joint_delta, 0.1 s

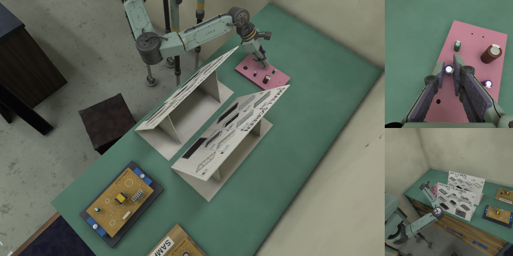R joints -48 92 -81 102 62 -70 -130, 105 653 50, -16 65 -74, 97 24 0, 15. Torso joints 593. Base. Camera 875 790 925, -33 -21 -92, -59 80 3

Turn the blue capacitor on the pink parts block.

R470512489500458445609485 B500500500
